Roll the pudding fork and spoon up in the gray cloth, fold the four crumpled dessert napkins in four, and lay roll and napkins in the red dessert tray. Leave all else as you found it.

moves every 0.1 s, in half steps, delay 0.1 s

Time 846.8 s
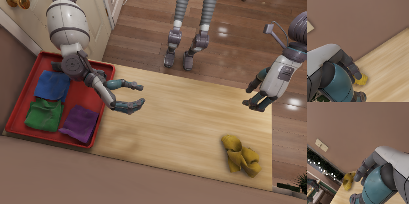C574 R489651301598520510510500401031t521532653i530584654m506584655e414628432 L590645298491599492529511595031t521468653i530416654m506417655e706566373

L503508484495518498500t500496500i500505500
L502510482494520496500t501493498i500505499m500503499
L501510480494522496500t500499500i500501500m500501500e500498500
L503510478492526496500t500497499i500502499m500502499e501496502
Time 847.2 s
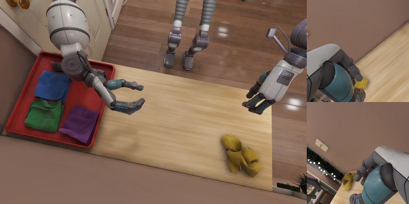C574 R489650300598520510510500401031t521532653i530584654m506584655e414628432 L591647295492599489541513590018t522461653i530423654m506422655e706567373

L503510478492528496500t501491497i500506498m500504498
L504512475492528495500t500501500i500499500m500500499
L504516475492530495500i500498501m500498500e501516496
L503516473492532495500e500522494
